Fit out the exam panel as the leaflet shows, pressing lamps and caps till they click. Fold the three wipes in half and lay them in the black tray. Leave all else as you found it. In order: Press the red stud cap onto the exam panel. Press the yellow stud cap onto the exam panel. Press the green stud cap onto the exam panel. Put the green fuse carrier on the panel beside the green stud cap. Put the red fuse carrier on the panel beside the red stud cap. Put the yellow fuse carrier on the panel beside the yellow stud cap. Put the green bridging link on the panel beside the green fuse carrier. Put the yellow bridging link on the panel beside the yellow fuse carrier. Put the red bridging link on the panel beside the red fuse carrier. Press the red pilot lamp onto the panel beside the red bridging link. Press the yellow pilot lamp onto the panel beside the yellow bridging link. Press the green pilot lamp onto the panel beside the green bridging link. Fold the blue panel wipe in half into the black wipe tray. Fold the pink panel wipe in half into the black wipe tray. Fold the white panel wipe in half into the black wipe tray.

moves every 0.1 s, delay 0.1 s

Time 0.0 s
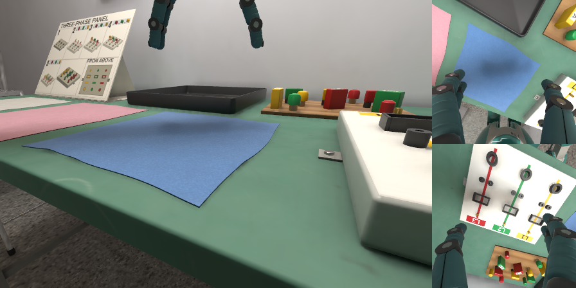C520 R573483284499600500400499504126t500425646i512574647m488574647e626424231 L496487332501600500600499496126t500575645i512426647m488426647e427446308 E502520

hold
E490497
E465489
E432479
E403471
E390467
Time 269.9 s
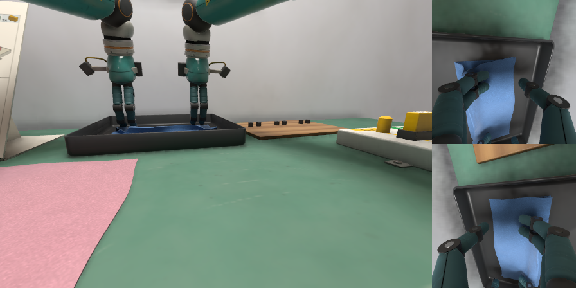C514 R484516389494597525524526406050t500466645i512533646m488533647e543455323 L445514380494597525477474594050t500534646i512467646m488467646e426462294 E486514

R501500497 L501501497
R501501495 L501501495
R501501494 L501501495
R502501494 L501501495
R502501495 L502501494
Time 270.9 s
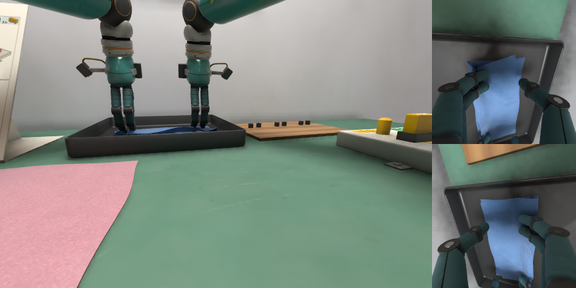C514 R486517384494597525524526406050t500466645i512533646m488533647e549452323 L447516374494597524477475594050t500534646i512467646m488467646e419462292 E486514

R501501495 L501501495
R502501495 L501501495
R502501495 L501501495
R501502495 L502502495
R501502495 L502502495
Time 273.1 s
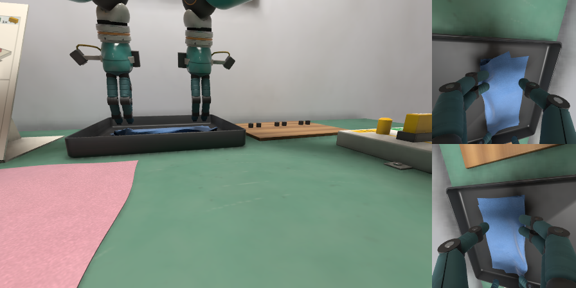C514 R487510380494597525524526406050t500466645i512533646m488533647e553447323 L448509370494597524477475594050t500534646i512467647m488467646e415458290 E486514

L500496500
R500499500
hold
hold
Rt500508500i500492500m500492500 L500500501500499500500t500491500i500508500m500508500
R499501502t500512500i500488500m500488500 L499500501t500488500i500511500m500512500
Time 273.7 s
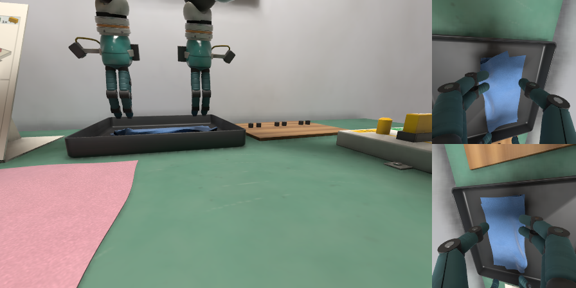C514 R487508379494597525524526406048t500467646i512532646m488532647e553446322 L448507370494597524476475594048t500533646i512468646m488468647e416458290 E486514

R499502506500499500500t500512500i500488500m500488500 L498501502501497500500t500488500i500511500m500512500
R498502509500498500500t500508500 L497502503501496499500t500495500i500511500m500511500
R496503511500498500500t500510497i500493498m500493498 L497503504500495499500t500495500i500504500m500505500
R496503513500498500500t500503500i500497500m500497500 L496504504500494499500t500496500i500504500m500504500
R497503514501498500500t500507498i500495499m500494499 L496504504501494498500t500496499
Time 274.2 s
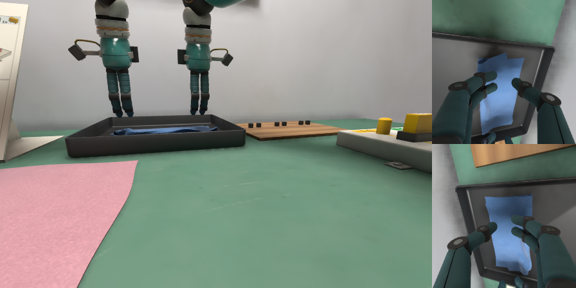C514 R485510384494597525526525407019t500482644i512519646m488518646e548449323 L446508372493597525468475591022t500520646i512480646m488482647e417458291 E486514

R497503514501498500500t500517493i500487496m500486495 L496503505501493498500t500490496i500507498m500508497
R496504514500498499500t500501500i500499500m500498500 L496502505501493499500t500497500i500501500m500502500
R497504514500498499500t500508497i500493498m500493498 L497503504501494499500t500494498i500504499m500505499
R497505513501497500500t500490505i500506503m500507503 L497504503501494498500t500504502i500499501m500497501
R496506512501497500500 L497505503501494498500i500499501m500497501
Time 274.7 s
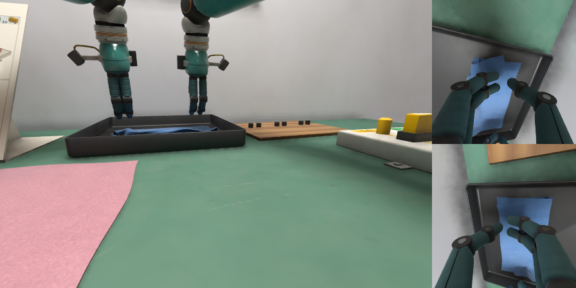C514 R484511391494597525530526408004t500491642i512512644m488511644e540453322 L444510374493597525458474587011t500513644i512484646m488486646e417459291 E486514

R497509509 L497507504500495499500
R499512506t500496501 L497511503
R500512504 L499513502500499500500
R500511501 L499512501t500501500
R500507500 L500508500
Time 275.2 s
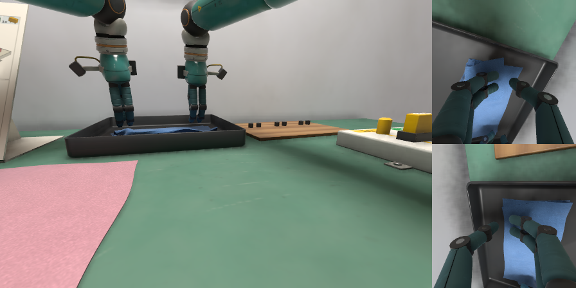C514 R482517395493597525532526409018t500482646i512517647m488517646e533459321 L443516375493597525452475584017t500518645i512483647m488483647e418463292 E486514

R500503501 L500504500
hold
L500501500
hold
hold
R500500500
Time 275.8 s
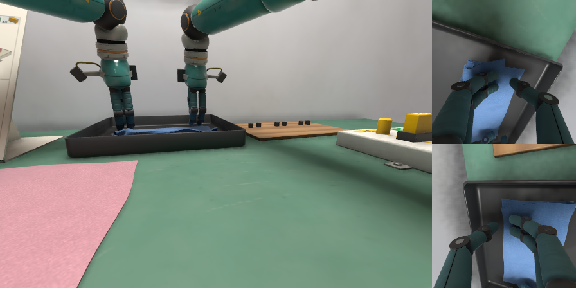C514 R482518395493597525532526409018t500482646i512517647m488517646e533460321 L443517375493597525452475584018t500518645i512483647m488483647e418463292 E486514

hold
R500501500 L500501500
R500502500
L500502500
R500501500
R500501500 L500501500
R500502500 L500501500
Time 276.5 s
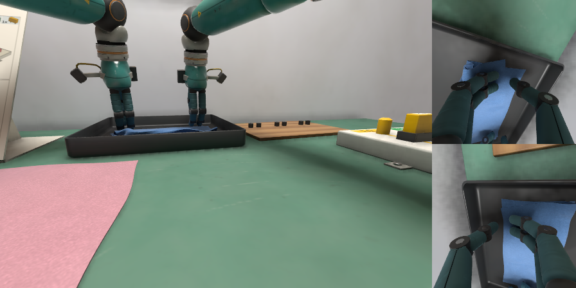C514 R482519395493597525532526409018t500482646i512517647m488517646e533460321 L443518375493597525452475584018t500518645i512483647m488483647e418463292 E486514

hold
L500501500
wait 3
R500501500
R500502500 L500501500
R500502500 L500502500
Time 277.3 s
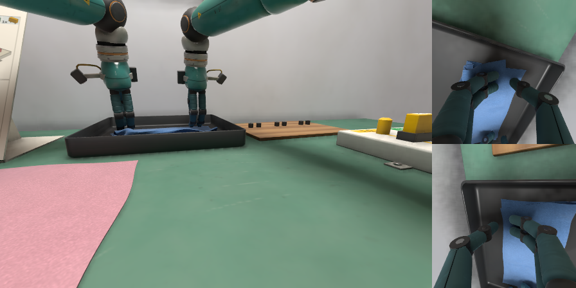C514 R482520395493597525532526409018t500482646i512517647m488517646e533461321 L443518375493597525452475584018t500518645i512483647m488483647e418464292 E486514

R500502500 L500503500
R500502500 L500503500
R500502500
R500502500
R500502500
Li500498501
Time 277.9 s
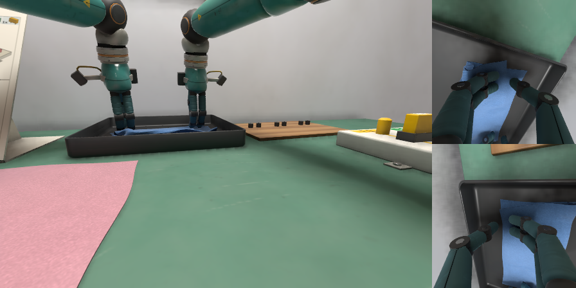C514 R482520395493597525532526409017t500482646i512516646m488516646e533461321 L443519375493597525452475584017t500518645i512484646m488483647e418464292 E486514

hold
hold
Rm500502501
Ri500502501
Li500497501
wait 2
R500501500
R501500500m500503501 L500501501i500497502
R501501501500501500500i500503501 L500500502500502500500
R502501501 L500501504500503501500i500497502
R502501501499502500500 L500501506500504501500i500497501
R502501502499502501500 L500502507500505501500
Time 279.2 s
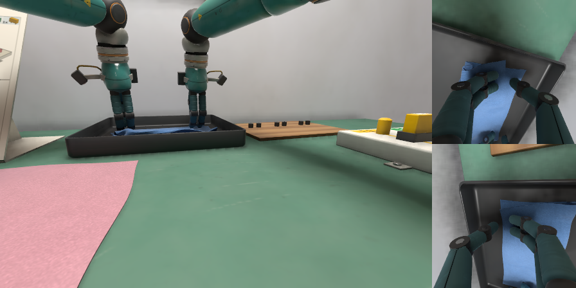C514 R483520395493597525531526409018t500482646i512517647m488517647e533461321 L443518376493597525455474585018t500518645i512482647m488483647e420464293 E486514

R502502501500502501500 L500502508500506501500
R502502501500503500500 L500501508500506501500i500499500
R503502502500503500500 L500501508500506501500
R502502502500502500500m500500501 L499501508500506501500i500501500
R503501502500502500500 L500501508500506502500
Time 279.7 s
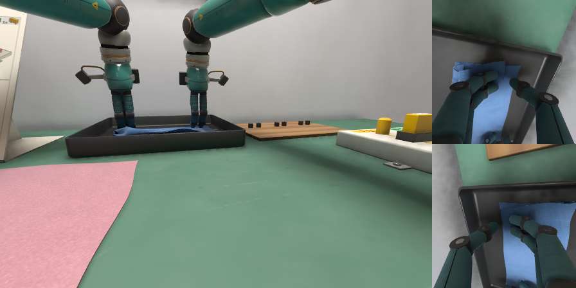C514 R484520396494597525526526407019t500482646i512517647m488518647e534461322 L443518380494597525465475590019t500518645i512481647m488483647e425464294 E486514

R502501501500502500500i500501500 L500501508500506502500
R503502502500502501500 L500501508500506501500i500501500
R502502502500503501500m500500499 L499500508500505501500i500501500
R502501501 L500501507500505501500i500502500
R502501501500502500500 L500501506500505501500
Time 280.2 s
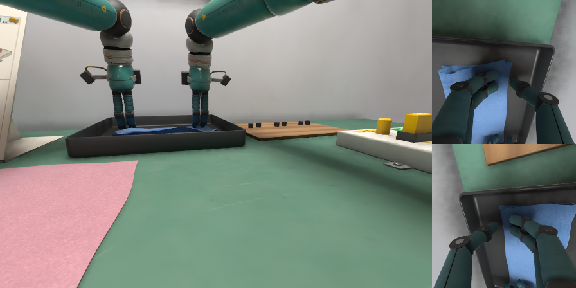C514 R485520396493597525522526406018t500482646i512517646m488517647e535461322 L443519384494597525475474593018t500518645i512482647m488483647e435465296 E486514

R502501501 L500501505500503501500
L500501503500502501500
Ri500501501
hold
hold
